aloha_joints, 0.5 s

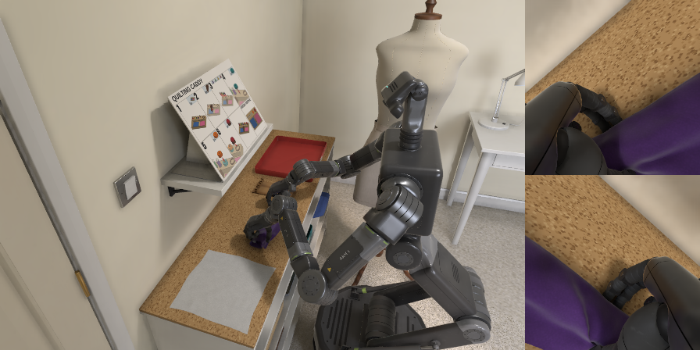R joints 40 24 -50 111 14 -91 54, 483 -88 16, 1 0 -100, 100 0 1, 48, tips 15 9 125, 24 73 127, 6 72 127, -10 41 66, -21 39 59. L joints 40 30 -48 111 18 -87 52, 494 124 15, 1 0 -100, -100 0 -1, 47, tips 15 -10 125, 24 -72 127, 6 -73 127, -10 -40 66, -22 -39 59. Torso joints 251. Base. Camera 124 1058 961, 29 -79 -55, -94 -33 -3
[0.703, 0.515, -0.840, 1.941, 0.310, -1.522, 0.902, 0.49, 0.015, -0.010, 0.125, 0.024, -0.072, 0.127, 0.006, -0.073, 0.127, -0.010, -0.040, 0.066, -0.022, -0.039, 0.059, 0.707, 0.427, -0.881, 1.945, 0.248, -1.588, 0.935, 0.50, 0.015, 0.009, 0.125, 0.024, 0.073, 0.127, 0.006, 0.072, 0.127, -0.010, 0.041, 0.066, -0.021, 0.039, 0.059, 0.251, 0.000, 0.000, 0.000]

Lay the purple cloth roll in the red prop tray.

[0.700, 0.515, -0.841, 1.940, 0.313, -1.523, 0.902, 0.32, 0.016, -0.025, 0.123, 0.023, -0.062, 0.124, 0.006, -0.067, 0.124, -0.010, -0.040, 0.063, -0.021, -0.040, 0.057, 0.702, 0.428, -0.884, 1.943, 0.251, -1.587, 0.936, 0.34, 0.015, 0.024, 0.123, 0.023, 0.065, 0.124, 0.006, 0.066, 0.124, -0.010, 0.041, 0.063, -0.020, 0.039, 0.056, 0.251, 0.000, 0.000, 0.000]
